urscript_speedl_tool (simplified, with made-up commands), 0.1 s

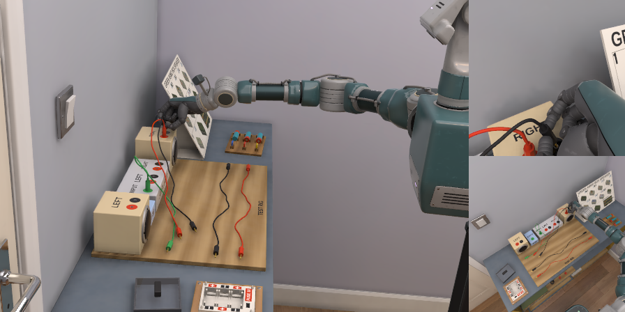R -175 642 1744, -56 76 -33, -64 -14 76, 0, tips 18 35 106, 20 56 108, 7 44 66, -9 40 59, -21 40 54. Base. Camera 776, 2 38 92, 100 -6 0

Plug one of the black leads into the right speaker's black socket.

speedl(in_tool([-0.008, 0.010, -0.011, -0.27, 0.25, 0.37]), a=5)
rq_move(255)
set_thumb([0.000, 0.000, 0.000])
set_index([0.000, 0.000, 0.000])
set_middle([0.000, 0.000, 0.000])
set_ring([0.000, 0.000, 0.000])
set_little([0.000, 0.000, 0.000])
set_base([0.000, 0.000, 0.00])
